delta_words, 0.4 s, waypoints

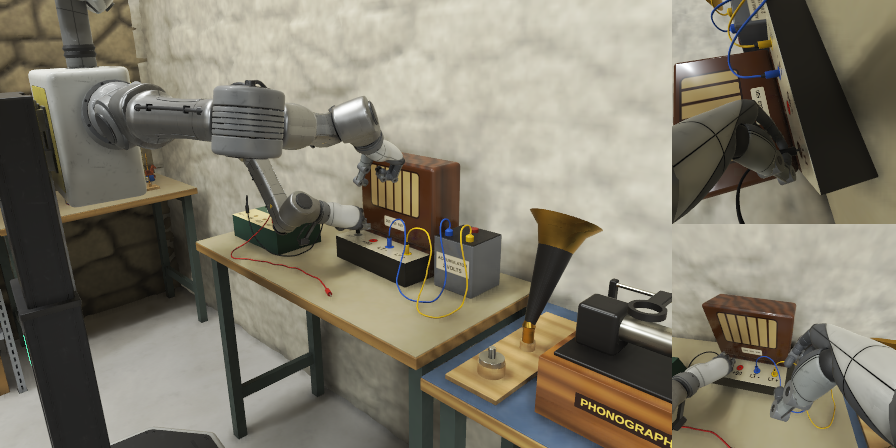R 73 309 1238, -24 86 44, 87 -1 49, 20, tips 16 25 122, 17 76 123, 7 47 80, -11 44 71. L 42 517 1531, 31 47 82, -94 6 32, 0, tips 18 -39 122, 19 -60 123, 7 -48 68, -11 -47 60. Base. Camera 610, -1 31 95, 100 5 0

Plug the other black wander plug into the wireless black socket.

R right 1 down 1 tipaway 0 open 1t500500500i500500500m500500500r500500500 L left 1 down 16 tipaway 0 open 1t504470485i506526482m500500500r500501500 B500500500
